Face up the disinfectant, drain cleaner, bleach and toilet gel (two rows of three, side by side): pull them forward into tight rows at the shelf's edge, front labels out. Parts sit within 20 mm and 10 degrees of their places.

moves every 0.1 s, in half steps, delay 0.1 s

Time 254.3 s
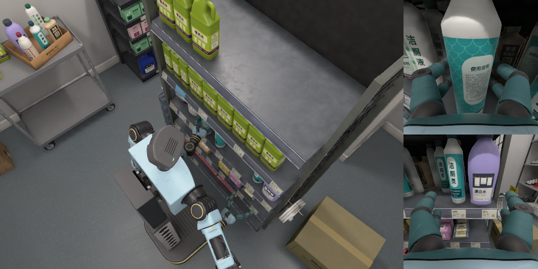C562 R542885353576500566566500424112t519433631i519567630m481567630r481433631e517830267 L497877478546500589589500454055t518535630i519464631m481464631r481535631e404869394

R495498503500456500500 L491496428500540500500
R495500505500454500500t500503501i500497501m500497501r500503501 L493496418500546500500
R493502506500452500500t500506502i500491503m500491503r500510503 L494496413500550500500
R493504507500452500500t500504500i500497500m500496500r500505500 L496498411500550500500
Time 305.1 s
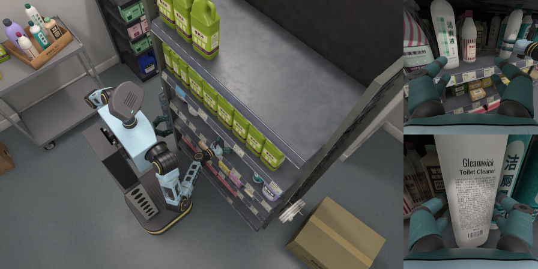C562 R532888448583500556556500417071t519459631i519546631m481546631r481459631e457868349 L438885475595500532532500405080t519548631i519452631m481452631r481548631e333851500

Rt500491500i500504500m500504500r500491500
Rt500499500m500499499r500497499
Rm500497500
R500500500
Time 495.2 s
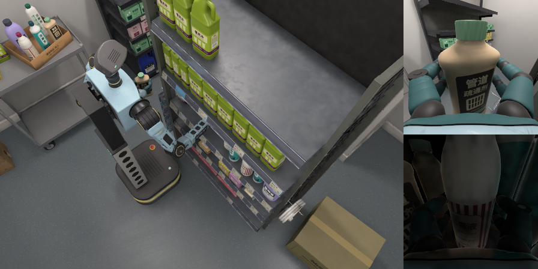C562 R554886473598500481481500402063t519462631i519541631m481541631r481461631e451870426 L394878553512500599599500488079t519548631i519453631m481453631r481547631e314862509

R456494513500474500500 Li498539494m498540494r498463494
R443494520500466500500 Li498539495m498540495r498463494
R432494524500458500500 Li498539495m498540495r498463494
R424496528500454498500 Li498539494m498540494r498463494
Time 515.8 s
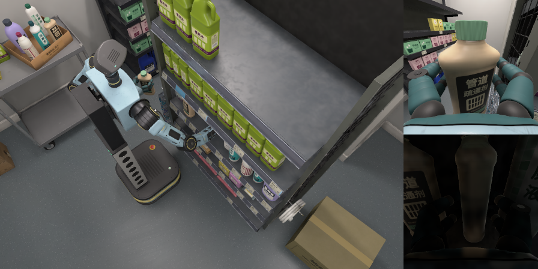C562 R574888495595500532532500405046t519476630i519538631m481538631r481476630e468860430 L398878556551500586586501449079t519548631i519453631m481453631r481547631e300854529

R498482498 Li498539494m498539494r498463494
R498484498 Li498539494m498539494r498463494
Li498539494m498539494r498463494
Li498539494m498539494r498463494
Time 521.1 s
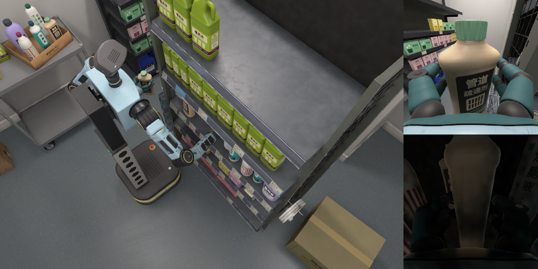C562 R548886490577500564564500423049t519468630i519533631m481533631r481468631e464851403 L399878556551500586586501449079t519548631i519453631m481453631r481547631e300854529

R372498465500446500500 Li497539494m497539494r497463494
R378498462500446500500 Li497539494m497539494r497463494
R381496459500446500500 Li497539494m497539494r498463494
R385496458500446500500 Li498539494m498539494r498463494
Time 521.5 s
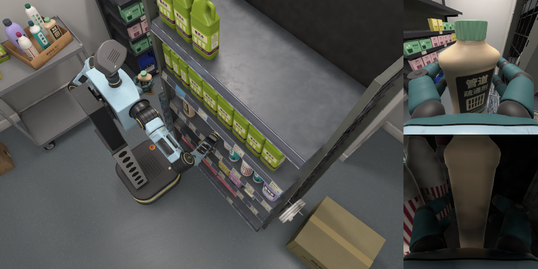C562 R528886485555500583583500445049t519468630i519533631m481533631r481468631e466837392 L399878556551500586586501449079t519548631i519453631m481453631r481547631e300854529

R388496460500446500500 Li498539494m498539494r498463494
R389498468502446500500 Li498539494m498539494r498463494
R392498480500446502500 Li498539494m498539494r498463494
R395498497500446502500 Li498539494m498539494r498463494
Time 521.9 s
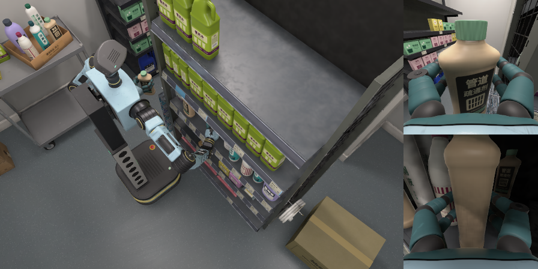C562 R510886479530500596596500470049t519468630i519533631m481533631r481468631e468826388 L399878556551500586586501449079t519548631i519453631m481453631r481547631e300854529

R404496518500448500500 Li498539494m498539494r498463494
R413496534500452500500 Li498539494m498539494r498463494
R430496545502458500500 Li498539494m498539494r498463494
R445496548500464500500 Li498539494m498539494r498463494
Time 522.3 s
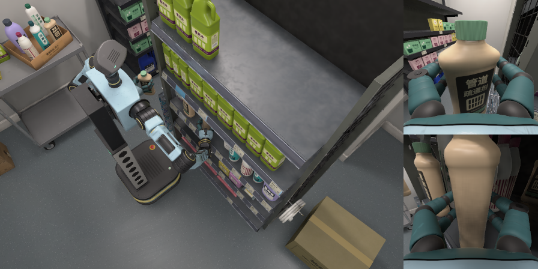C562 R495886482503500600600500497049t519468630i519533631m481533631r481468631e468824388 L399878556551500586586501449079t519548631i519453631m481453631r481547631e300854529

R460496543500470500500 Li498539494m498539494r498463494
R470498535500478500500 Li498539494m498539494r498463494
R482506522500486500500 Li498539494m498539494r498463494
R490514510t500517496i500473492m500472492r500526492 Li498539494m498539494r498463494
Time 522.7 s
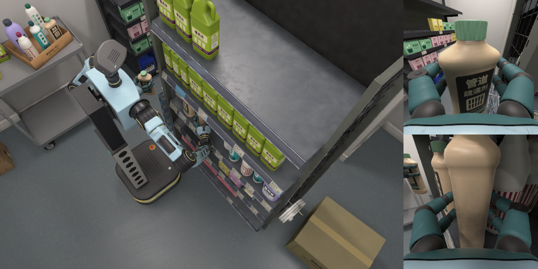C562 R488886489487500599599500513049t519468630i519533631m481533631r481468631e469829390 L399878556551500586586501449079t519548631i519453631m481453631r481547631e300854529

R493512506t500506499i500490498m500490498r500509498 Li498539494m498539494r498463494
R496506501t500499500i500501500m500501500r500499500 Li498539494m498539494r498463494
Rt500497500i500503500m500503500r500497500 Li498539494m498539494r498463494
Rt500495500i500505500m500505500r500495500 Li498539494m498539494r498463494
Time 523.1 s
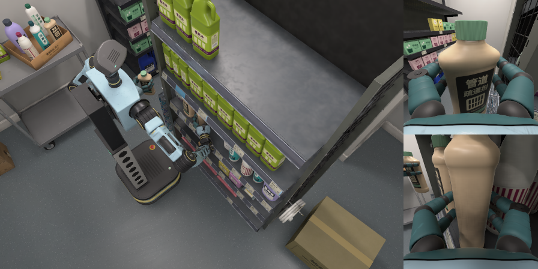C562 R488888490485500599599500515052t519467630i519535631m481535631r481467631e469831391 L399878556551500586586501449079t519548631i519453631m481453631r481547631e300854529

Rt500491500i500509500m500508500r500491500 Li498539494m498539494r498463494
Ri500507500 Li498539494m498539494r498463494
Rt500495500i500503500m500503500r500495500 Li498539494m498539494r498463494
R498500500 Li498539494m498539494r498463494
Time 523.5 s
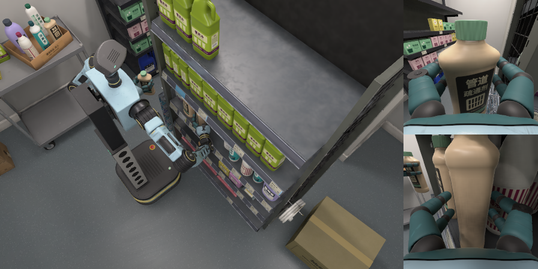C562 R488888490485500599599500515068t519458630i519542631m481542631r481459631e469831391 L398878556551500586586501449079t519548631i519453631m481453631r481547631e300854529

Li498539494m498539494r498463494
Li498539494m498539494r498463494
Li498539494m498539494r498463494
Li498539494m498539494r498463494
Li498539494m498539494r498463494
Li498539494m498539494r498463494
Li499539494m499539494r499463494
Li499539494m499539494r499463494
Li499539494m499539494r499463494
Li499539494m499539494r499463494
Li499539494m499539494r499463494
R496498501 Li499539494m499539494r499463494
Li499539494m499539494r499463494
Li499539494m499539494r499463494
Li499539494m499539494r499463494
Li499539494m499539494r499463494
Li499539494m499539494r499463494
R500498490500502500500
R503498473500504500500
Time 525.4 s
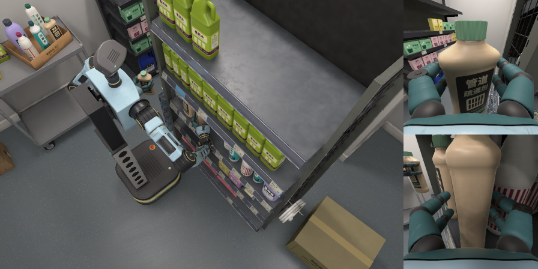C562 R487888490485500599599500515068t519458630i519542631m481542631r481458631e469831391 L398878556551500586586501449079t519548631i519453631m481453631r481547631e300854529

R506498450500510498500
R512498422500516498500
R531500412500526500500t500497500i500503500m500503500r500496500
R556498415500536500500
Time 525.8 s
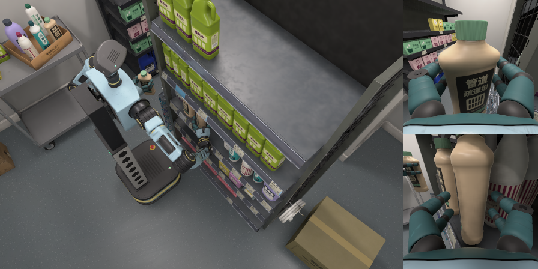C562 R488888483489500599599500511068t519458630i519542631m481542631r481458631e468827389 L398878556551500586586501449079t519548631i519453631m481453631r481547631e300854529

R579498437502544500500t500494500i500506500m500506500r500494500
R593500466502550500500m500505500
R600500498500552500500t500494500i500507500m500507500r500493500
R599500524500554500500
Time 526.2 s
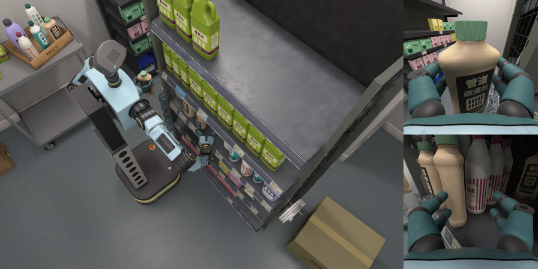C562 R500887472511500599599500489078t519452631i519547631m481547631r481453631e468822387 L398878556551500586586501449079t519548631i519453631m481453631r481547631e300854529

R596498541500554500500t500494500i500507500m500507500r500493500
R597498554500554500500
R599498563500554500500
R605500574500552500500e491580537
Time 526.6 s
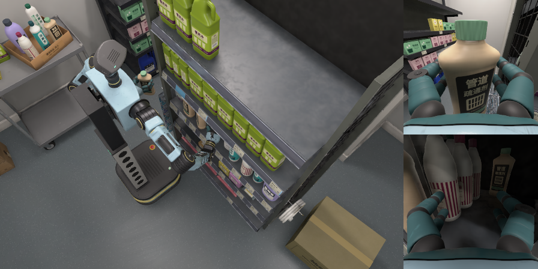C562 R516887477538499592592500462091t519446631i519554631m481554631r481446631e467828388 L398878556551500586586501449079t519548631i519453631m481453631r481547631e300854529

R609498582498550500500
R612498587498546500500
R606498586498542502500
R595498585500536502500
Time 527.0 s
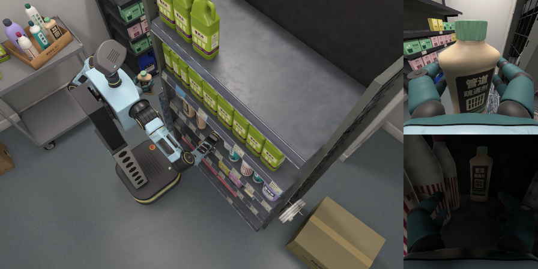C562 R534888488562499578578499438094t519445631i519555631m481555631r481445631e466841395 L398878556551500586586501449079t519548631i519453631m481453631r481547631e300854529

R575498576500530502500
R553498567500524502500
R531498551498516502500
hold
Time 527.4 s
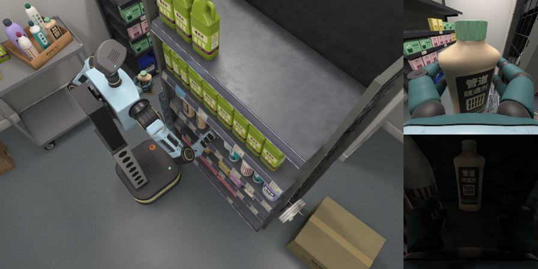C562 R548888500575499566566500425094t519445631i519555631m481555631r481445631e465855409 L398878556551500586586501449079t519548631i519453631m481453631r481547631e300854529

R505498515
R501498504500502500500
hold
hold
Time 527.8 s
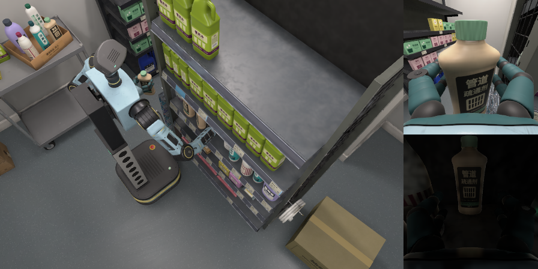C562 R551888504577500563563500423094t519445631i519555631m481555631r481445631e464858414 L398878556551500586586501449079t519548631i519453631m481453631r481547631e300854529

R511498506
R525498511
R544498526
R557498537
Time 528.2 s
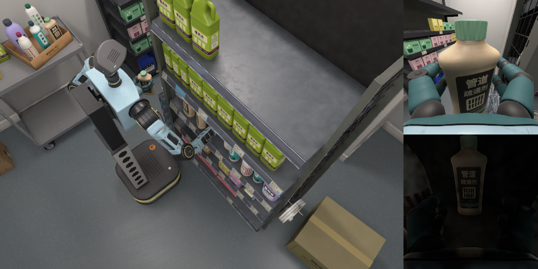C562 R552888505577500563563500423094t519445631i519555631m481555631r481445631e465858416 L398878556551500586586501449079t519548631i519453631m481453631r481547631e300854529

R564498552
R565498560
R559496559
R552496553
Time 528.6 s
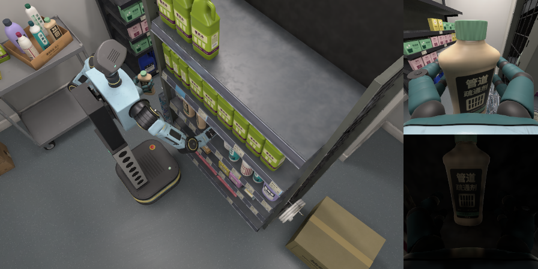C562 R562888512577500563563500423094t519445631i519555631m481555631r481445631e471856427 L398878556551500586586501449079t519548631i519453631m481453631r481547631e300854529

R541496541500502502500
R533496530
R520496516
R512496508
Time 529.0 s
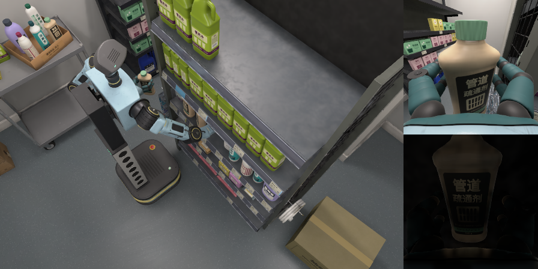C562 R570888520578500563563500422094t519445631i519555631m481555631r481445631e475853440 L398878556551500586586501449079t519548631i519453631m481453631r481547631e300854529

R504498501t500500501
Rt500502501i500494500m500494500r500506500 Lt499473498m500539495
Ri500488500m500488500r500512500
Rt500501500i500488500m500488500r500501500
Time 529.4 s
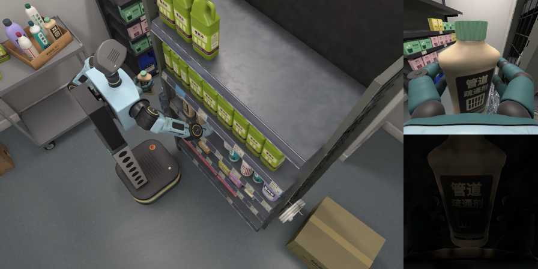C562 R571887521578500563563500422093t519445631i519554631m481554631r481445631e476852443 L398878556551500586586501449079t519548631i519453631m481453631r481547631e300854529

Ri500489500m500488500r500498500
Rt500509501i500487501m500488501r500515502
Rt500520501i500475499m500475499r500534499
Rt500529500i500464495m500465495r500546495
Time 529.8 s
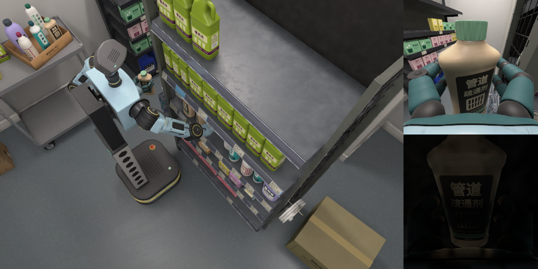C562 R572887521578500563563500422084t519445631i519545631m481545631r481446631e476852443 L399878556551500586586501449079t518548631i519453631m481453631r481547631e300854529

R498492498i500463494m500463494r500544494
R498484498i500462493
Rr500542494
R498484498
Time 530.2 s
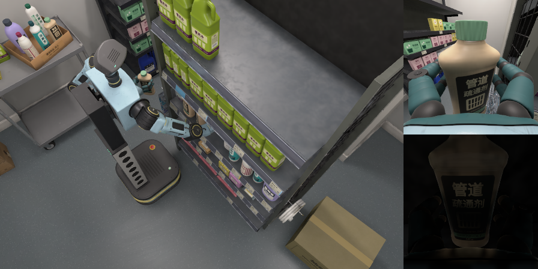C562 R571887521578501563563500422081t519449631i519546631m481546631r481450631e476852442 L399878556551500586586501449079t518548631i519453631m481453631r481547631e300854529

hold
R496490499
hold
hold
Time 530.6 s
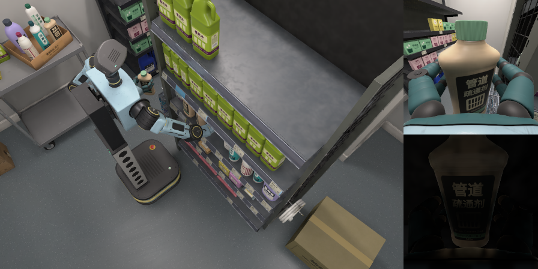C562 R571886521578500563563500422081t519449631i519546631m481546631r481450631e476852441 L399878556551500586586501449079t518548631i519453631m481453631r481547631e300854529

R487492488
R475494477
R457494458
R443494442e471522408
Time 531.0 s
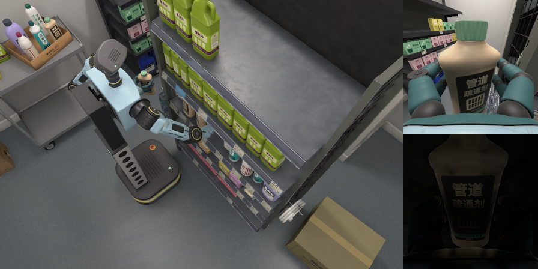C562 R570886519578500563563501422081t519449631i519546631m481546631r481450631e475853438 L399878556551500586586501449079t518548631i519453631m481453631r481547631e300854529

R428494427e461518390
R416492417e455510381
R411492414500498498500e451500383
R414492420e456490395
